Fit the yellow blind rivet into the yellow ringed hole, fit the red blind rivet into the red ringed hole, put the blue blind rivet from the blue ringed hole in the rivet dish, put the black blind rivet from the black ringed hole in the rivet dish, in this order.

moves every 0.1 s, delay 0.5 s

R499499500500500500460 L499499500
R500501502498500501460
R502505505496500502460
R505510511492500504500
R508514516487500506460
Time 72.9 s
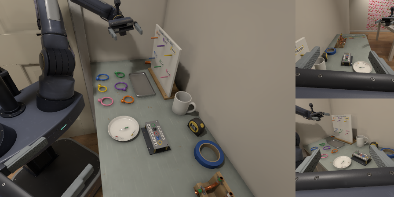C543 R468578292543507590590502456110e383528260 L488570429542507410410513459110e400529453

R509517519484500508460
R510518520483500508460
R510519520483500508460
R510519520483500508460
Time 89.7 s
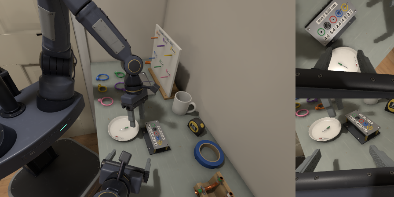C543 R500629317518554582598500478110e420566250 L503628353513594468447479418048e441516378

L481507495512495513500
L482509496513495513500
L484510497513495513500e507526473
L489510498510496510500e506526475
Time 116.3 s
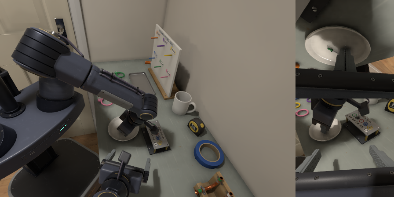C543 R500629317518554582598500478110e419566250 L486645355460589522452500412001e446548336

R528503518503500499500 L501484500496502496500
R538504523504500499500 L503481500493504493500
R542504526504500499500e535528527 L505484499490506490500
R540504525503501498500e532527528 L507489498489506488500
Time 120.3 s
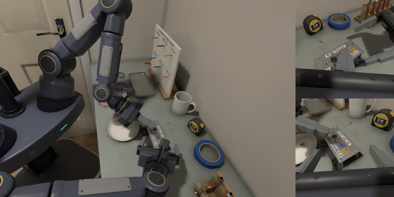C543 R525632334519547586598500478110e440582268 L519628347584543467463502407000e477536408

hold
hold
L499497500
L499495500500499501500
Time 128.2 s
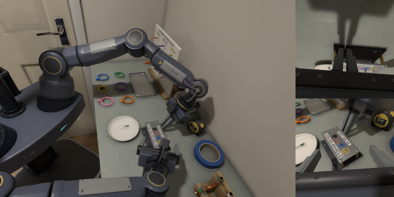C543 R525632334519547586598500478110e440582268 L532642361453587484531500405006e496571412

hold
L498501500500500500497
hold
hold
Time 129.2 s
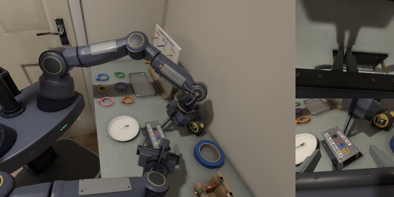C543 R525632334519547586598500478110e440582268 L532646361452587485530500405001e497573412

L501497499
L503493500500500499500
L503489501499500498500
L502486501499502494500
L500485501498503490500
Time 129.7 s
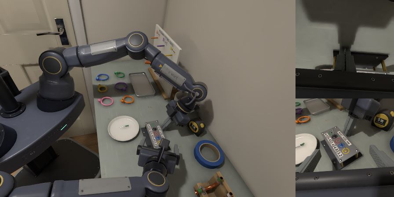C543 R525632334519547586598500478110e440582268 L532646361452586485530500405000e497573412

L499483500497504486500
L499483501497504483500
L499483500497505482500
L499483500498505481500
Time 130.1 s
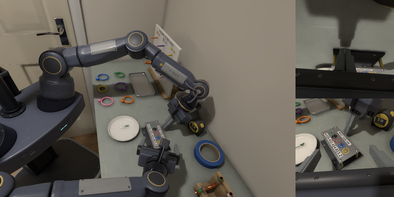C543 R525632334519547586598500478110e440582268 L534643361454587484530498405000e497573411

L497483498498505482500
L496482497498505482500
L495481496499505482500
L495481496499505482500
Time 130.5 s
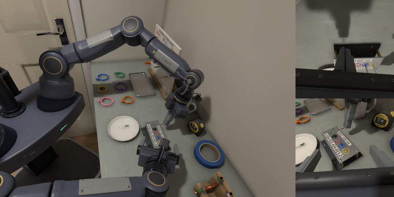C543 R525632334519547586598500478110e440582268 L534636362474595484523490403000e492561418

L494481496499505483500
L493481496500505482500
L493482494501505482500
L492483493501505482500
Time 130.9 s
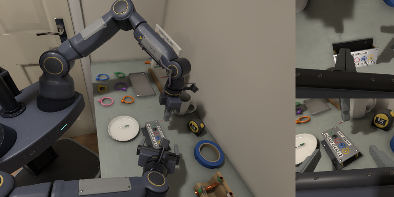C543 R525632334519547586598500478110e440582268 L533629361500599483511483402000e483548424

L490487492501505482500
L488490491502504482500
L487492488502504482500
L486494488502504482500
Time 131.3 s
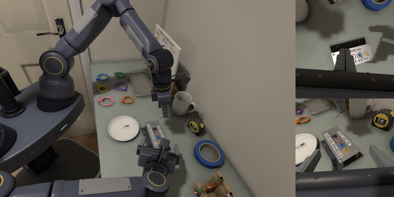C543 R525632334519547586598500478110e440582268 L531621359526595483498483401000e473537426

L486497489500505482500
L488501490499505483500
L490507491498505482500e514509494
L492513492496506482500e525517495
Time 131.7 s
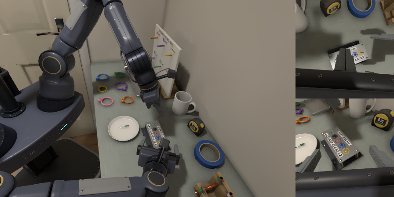C543 R525632334519547586598500478110e440582268 L527616355549586484488488401000e463527423

L493515494495506482500e532524494
L494515494496506482500
L499515495496505482500
L503515497497504484500
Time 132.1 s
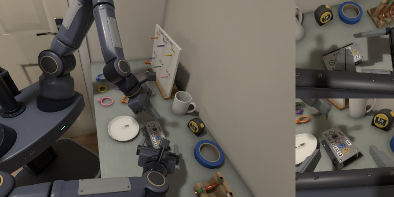C543 R525632334519547586598500478110e440582268 L522616350569570480478494403000e460524418

L504511499498503488500
L504507501498502492500
hold
L500500500500500499500
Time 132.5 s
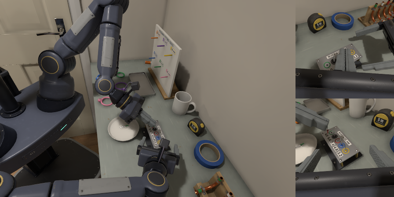C543 R525632334519547586598500478110e440582268 L520623347582548471468497405000e473534416

hold
hold
L502503502500500499500
L505506503
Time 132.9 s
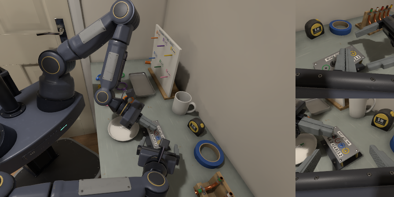C543 R525632334519547586598500478110e440582268 L522628347588535466464499407000e484546414

L504506502499500499500
L502504501
L500502501500500499500
hold
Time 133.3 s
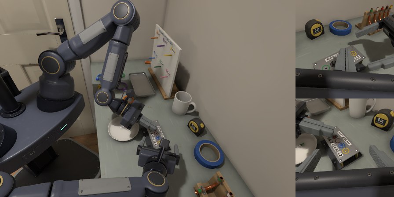C543 R525632334519547586598500478110e440582268 L522628347588534466464500407000e485547414

hold
hold
L498500500
L498501500
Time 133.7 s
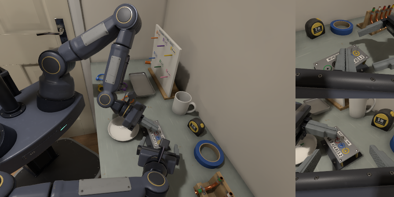C543 R525632334519547586598500478110e440582268 L524631348588532466464499407000e487550414

L499502500
hold
L499500501
hold
L499500500
hold
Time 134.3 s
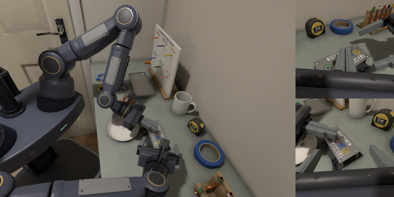C543 R525632334519547586598500478110e440582268 L524631348588532466464500407000e487551414

hold
L499500500
L499502500
L499503500
L499504500
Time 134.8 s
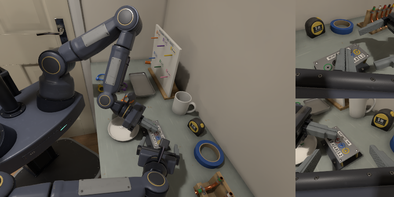C543 R525632334519547586598500478110e440582268 L524632348588532466464500407000e488552414

L499504500
L499503500500500500508
hold
hold
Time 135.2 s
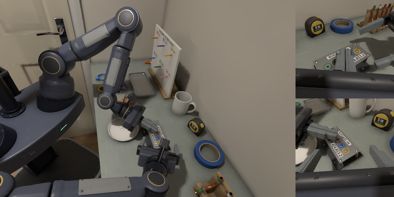C543 R525632334519547586598500478110e440582268 L524633348588532466464500407000e488552414

hold
hold
hold
L498499500
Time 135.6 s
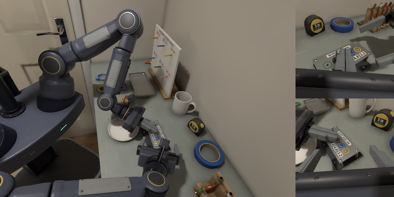C543 R525632334519547586598500478110e440582268 L524634348589532466464500407000e489554413

hold
hold
hold
R497492494 L497498501
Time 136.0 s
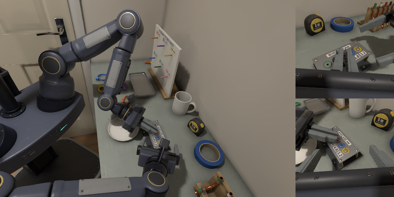C543 R525632334519547586598500478110e440582268 L524634348588532466464500407007e489554413

R495484486 L494496502500499501500
R492477474 L491493502501496504500
R489475465 L490493500501494507500
R490480467 L493494495502491509500
R493489476 L497496492503488511500
R496495488 L499496490502486512500
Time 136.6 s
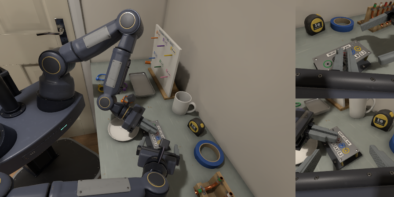C543 R525630332519547586598500478110e440581267 L523634349588533466465500406007e489554414

L500497490502486511504
R499499500 L503499492503487510500
L506501494503488509500
L509502497502491506500
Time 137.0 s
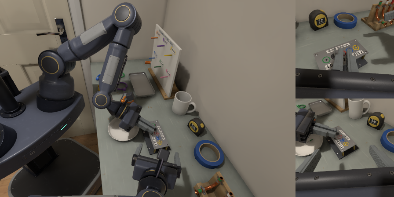C543 R522621319519547586598500478110e435576262 L520632347587543477476498403007e487549411

L511503499501494503500
L509503500
L506502500
L503500501500500500500
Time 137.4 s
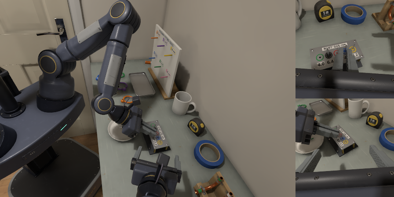C543 R522620316519547586598500478110e434575260 L521631343582558496496499400010e485545404

hold
hold
hold
L499499500500500500489
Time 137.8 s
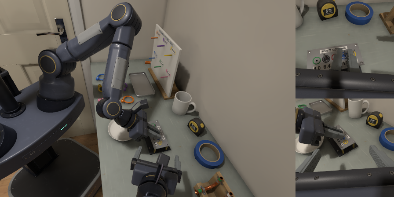C543 R522620317519547586598500478110e434575260 L526633343579561503504500400011e486547401

hold
hold
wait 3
L499498500
L499495500
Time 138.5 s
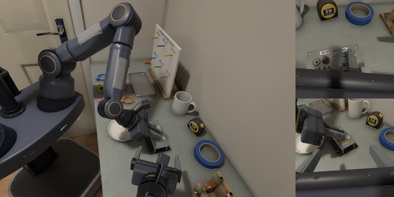C543 R522620317519547586598500478110e434575261 L526633343579562503504500400011e486547401

L497490500
L493485499
L487484500499499503500
L479486501499499508500
L476493504499498512500
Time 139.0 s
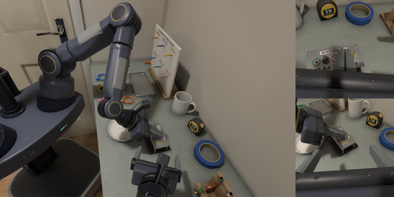C543 R522620317519547586598500478110e434575261 L526633343579562503504500400001e486547401

L474501506498497516500
L473506508498497518500
L473507508498497518500
L472507508498497519500
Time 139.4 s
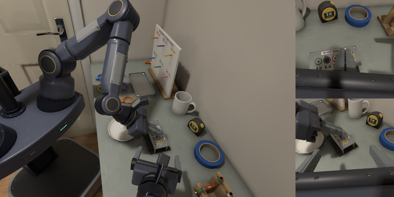C543 R522620317519547586598500478110e434575260 L524627343578563503504499400001e483543403

L472506508498497519500
L472506508498496519500e501503514
L473506508499496518500e503506512
L475508508500496518500e504508510
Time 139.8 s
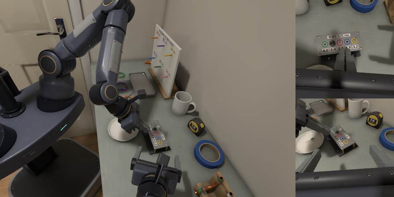C543 R522620317519547586598500478110e434575261 L513627344562578503508497400001e479538408

L477509507500496517500e506510509
L482509505500497515500
L490508503500498510500
L495505501500499505500
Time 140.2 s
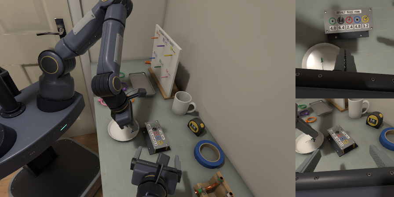C543 R522620317519547586598500478110e434575261 L501630347538592502514496401001e477537414

hold
L499500500500500501500
hold
L499499500
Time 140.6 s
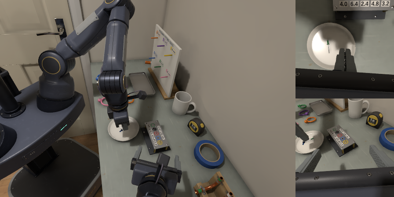C543 R522620317519547586598500478110e434575261 L491634350513599502520499402001e479541419

L499503501
L500510501
L500513501
L500511501
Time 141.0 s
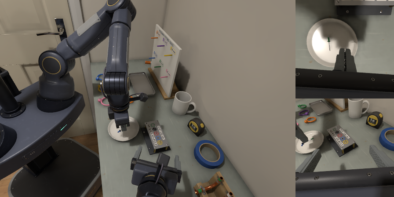C543 R522620317519547586598500478110e434575261 L490635350508600502521500402001e480542419

L499507500500500499510
hold
hold
hold
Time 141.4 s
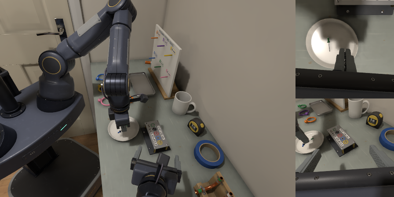C543 R522620317519547586598500478110e434575261 L490638350508600502521500402001e481543419

hold
hold
hold
hold
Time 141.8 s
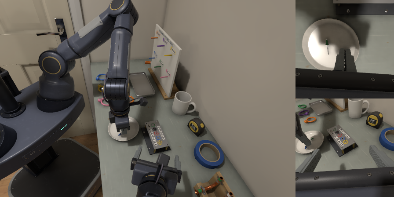C543 R522620317519547586598500478110e434575261 L490641350509600502521500402001e482545418

hold
L501496500
L503492501500500499500
L507490501500501495500
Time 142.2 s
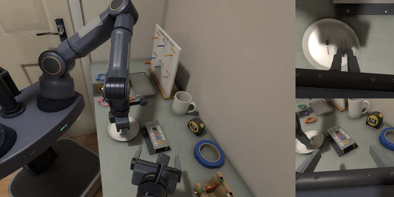C543 R522620317519547586598500478110e434575261 L490641350509600502521500402011e482545418

L512490501500502490500
L517491501500503486500
L520492501500504483500
L521492501501504481500
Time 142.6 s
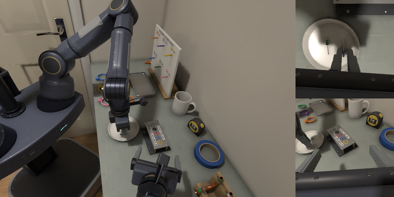C543 R522620317519547586598500478110e434575261 L491641350509600502521500402011e482544418

L521493502501504481500e498496493
L521493502501504482500e500499494
L521493501501503482500e502500492
L520493501502503481500
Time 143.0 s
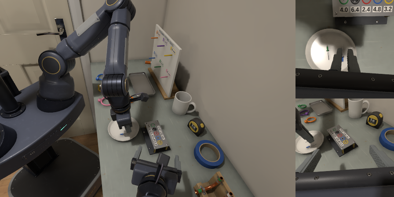C543 R522620317519547586598500478110e434575261 L496637351522598502518498402011e479540418

L521493502502503481500
L520495502502503482500
L519497501502503484500
L517500500502502488500
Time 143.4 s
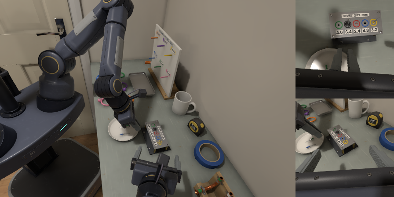C543 R522620317519547586598500478110e434575261 L506634352548588502511496401011e477538415

L515503500501501492500
L511503500
L507502501
hold
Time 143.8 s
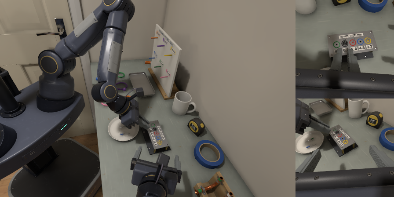C543 R522620317519547586598500478110e434575261 L515631353570571503506498400011e479539411

hold
hold
L499499500500500499489
hold
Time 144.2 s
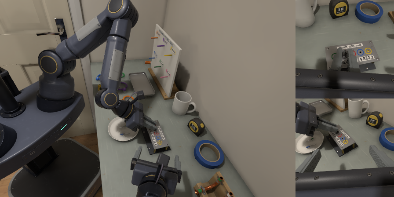C543 R522620317519547586598500478110e434575261 L522632353579562503504499400011e483543408

hold
hold
hold
hold
